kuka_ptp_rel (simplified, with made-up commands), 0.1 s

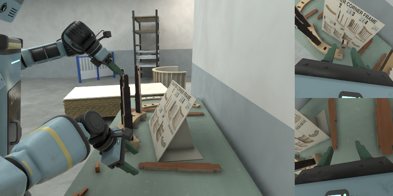R joints 24 70 -31 129 -146 60 85, 434 -337 105, 65 7 -76, -36 -85 -39, 66. L joints 112 1 -82 95 -121 101 91, 478 -74 360, 68 2 -73, 3 -100 0, 44. Torso joints 505. Base. Camera 251 -849 471, 40 87 -27, 90 -42 -2

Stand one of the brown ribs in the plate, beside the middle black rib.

R: PTP_REL {A1 0.49, A2 0.63, A3 -0.46, A4 -2.02, A5 -0.38, A6 2.33, A7 -1.99}
